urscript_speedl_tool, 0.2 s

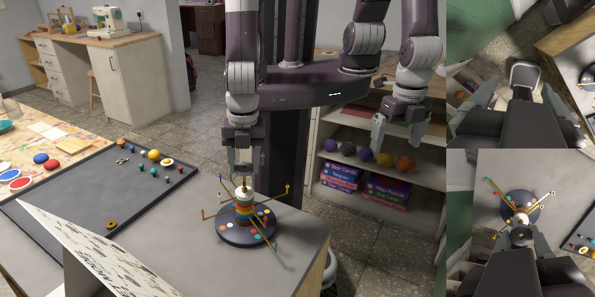R 27 422 611, 0 100 0, -100 0 9, 47. L 409 403 657, 0 100 0, -99 0 -14, 94. Base. Camera 621, -3 51 86, 100 6 0

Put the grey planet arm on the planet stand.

speedl(in_tool([-0.004, 0.000, 0.073, 0.00, 0.00, 0.00]), a=5) # right
rq_move(155) # right
speedl(in_tool([0.000, 0.000, 0.000, 0.00, 0.00, 0.00]), a=5) # left
rq_move(0) # left
set_base([0.000, 0.000, 0.00])
